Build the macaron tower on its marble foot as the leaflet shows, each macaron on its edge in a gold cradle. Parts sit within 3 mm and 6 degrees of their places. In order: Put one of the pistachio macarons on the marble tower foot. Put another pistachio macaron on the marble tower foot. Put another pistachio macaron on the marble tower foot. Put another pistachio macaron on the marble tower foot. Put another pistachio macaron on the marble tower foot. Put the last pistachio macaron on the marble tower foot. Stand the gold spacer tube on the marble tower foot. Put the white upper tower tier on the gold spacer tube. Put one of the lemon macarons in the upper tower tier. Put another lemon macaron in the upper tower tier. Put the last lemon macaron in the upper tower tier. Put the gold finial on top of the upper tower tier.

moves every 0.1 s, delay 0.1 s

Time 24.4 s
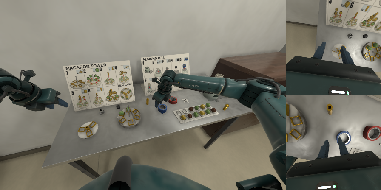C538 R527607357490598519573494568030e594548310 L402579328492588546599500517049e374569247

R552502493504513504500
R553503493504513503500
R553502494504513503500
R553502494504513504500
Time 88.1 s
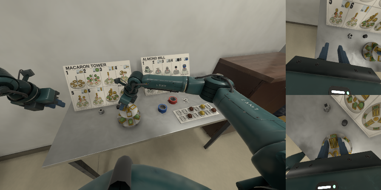C538 R470601348458590512529500596030e564550320 L402579328492588547599500517030e368556243

R511473501500502500500
R522470501500505500500
R535474502500507500500
R545483502500507500500e539488491
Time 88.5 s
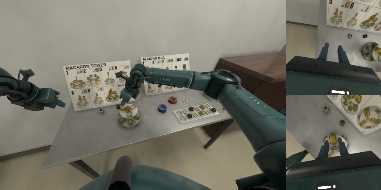C538 R475591348458590514532500595030e569545319 L402579328493588547599500517030e368556243

R551493503499508500500
R552501503499511500500
R553507502499514499500
R553508503500516499500
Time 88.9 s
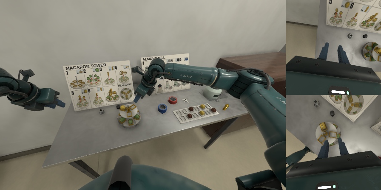C538 R495587349460590519544501590030e587542314 L402579328493588547599499517030e368556243

R554509503500515499500
R554511502499515499500
R554512502499514499500
R554512503500513499500e533499470
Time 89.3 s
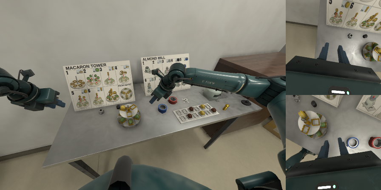C538 R517591350466590526563501578030e603543304 L402579328493588547599499517030e368556243

R554512502500513500500
R554513502499513500500
R554513502499512499500
R554512502500512499500
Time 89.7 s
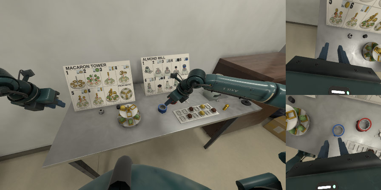C538 R540596350471590532576501565030e616544290 L402579328493588547599499517030e368556243

R553512502500513499500
R554512502499513499500
R554513502499512499500
R554513502500512500500
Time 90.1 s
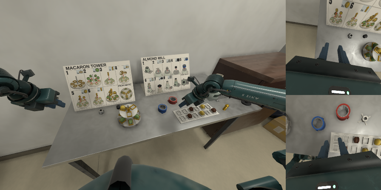C538 R562601351479591536587501550030e625544277 L402579328493588547599500517030e368556243

R553512501500513500500
R551511501500512499500
R543510501500510499500
R535509501499508499500
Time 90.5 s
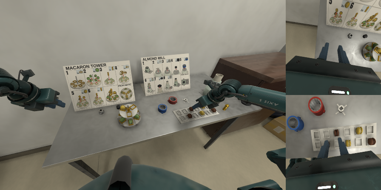C538 R584606351486591539594500534030e629542267 L402579328493588547599500517030e368556243

R525506501499506500500
R516503501500504500500
R508501500
hold
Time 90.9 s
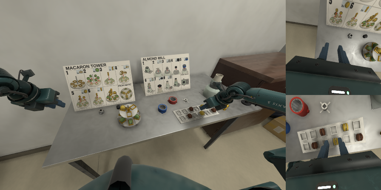C538 R596609352489591540597500525030e630542263 L402579328492588546599500517030e368556243

hold
hold
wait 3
R500508501500501500500
R500516501
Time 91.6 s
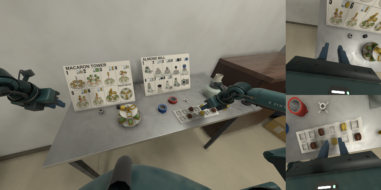C538 R596609352490591540597500524030e630542263 L402579328492588547599500517030e368556243

R500520501
R500519500
R500516500
R500512500
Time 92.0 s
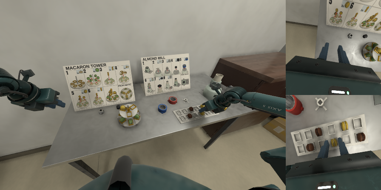C538 R596616352490591540597500524030e629543265 L402579328492588546599500517030e368556243

R500506500
hold
hold
R500500500500500500489
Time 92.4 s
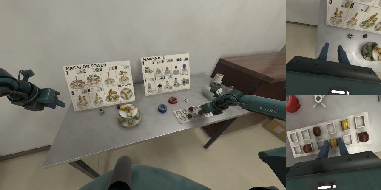C538 R596619352490591540597500524030e629544266 L402579328492588547599500517030e368556243

hold
hold
hold
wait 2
R500491500
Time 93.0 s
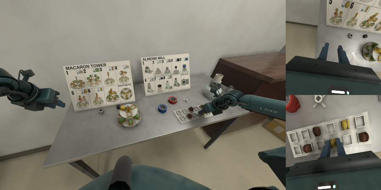C538 R596619352490591540597500524020e629544266 L402579328492588546599500517030e368556243

R498482500
R488477500499503500500
R476478500498507500500
R462482501497510500500
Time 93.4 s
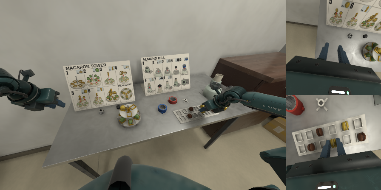C538 R595613352491591540598500522020e629543265 L402579328492588547599500517030e368556243

R454487501496513501500e490502529
R449491500496514501500e486502534
R448490500496515501500e481501539
R447491499496515501500e477504540
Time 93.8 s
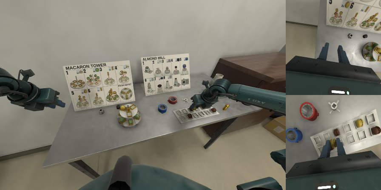C538 R577607352496593536600502505020e625544276 L402579328492588546599500517030e368556243

R448490500496515501500e473504541
R448492499496514502500e471502539
R448491500496514502500
R447490500496514502500
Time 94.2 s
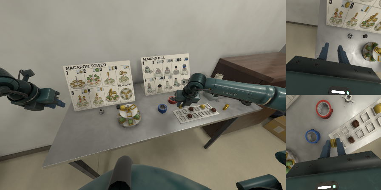C538 R555603352501595530599504484020e614545293 L402579328492588546599500517030e368556243

R447490499496515501500
R447491499496515501500
R447491499496514502500
R448491499496514502500
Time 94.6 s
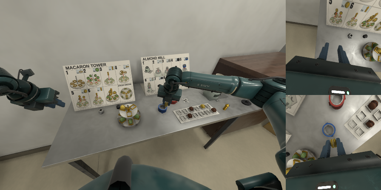C538 R533599352505597524593504463020e597545308 L402578328492588547599500517030e368556243

R448490499496514501500e450496522
R447491499496514501500e447494519
R447491499496514502500
R449491499496514502500
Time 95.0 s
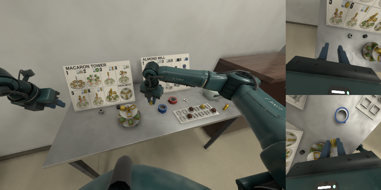C538 R511596352507598516584503445020e576544318 L402579328492588546599500517030e368556243

R451491499496513502500
R458495499497511501500
R468500499498509501500
R483506500499505501500
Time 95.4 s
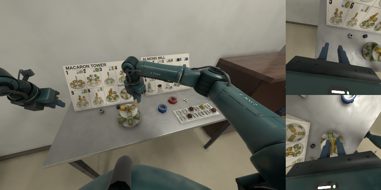C538 R491592352508599508572500430020e556543321 L402579328492588546599500517030e368556243

R494509500
R500507500
R500503500
hold
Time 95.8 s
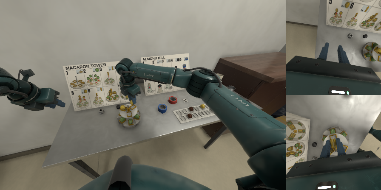C538 R486595352507599507568500427020e551544320 L402579328492588547599500517030e368556243

hold
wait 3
R500506500
R500511500500500499500
R500513500
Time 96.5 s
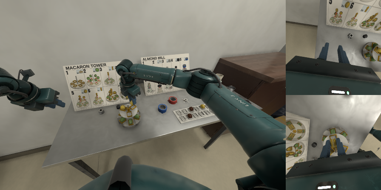C538 R486597352507599507569500427020e551545321 L402579328492588547599500517030e368556243

R500510500
R500509500
R501507501
R500505501
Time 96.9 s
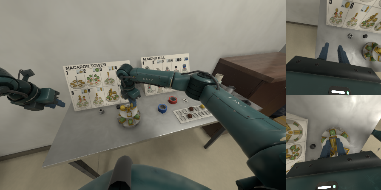C538 R486601352508599507569500427020e551547320 L402579328492588546599500517030e368556243

R500502500500500500510
hold
hold
hold
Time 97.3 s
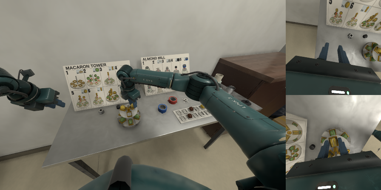C538 R486602352508599507569499427030e551548320 L402579328492588547599500517030e368556243

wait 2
R501490500
R504483501500499500500
R517483503502496500500
R532491504503492499500
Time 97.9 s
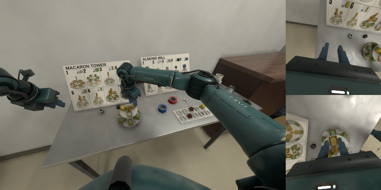C538 R487598352508599507569500428030e551546320 L402579328492588546599500517030e368556243

R545498507503488499500
R551504508504487499500
R554507508504487499500
R554507507504486498500
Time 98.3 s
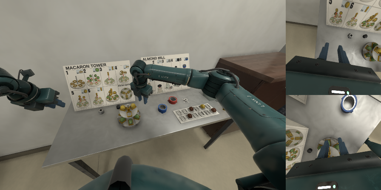C538 R503597354508599514579502439030e568545319 L402579328493588547599499517030e368556243

R554506507504486498500
R554506507504486498500
R554507507504487499500
R554507507504487499500
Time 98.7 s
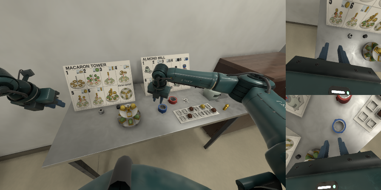C538 R526599357506597522590504456030e589545312 L402579328493588547599499517030e368556243

R554506507504487499500
R553506508504486498500
R553506508504486498500
R553507507504486499500e532496467
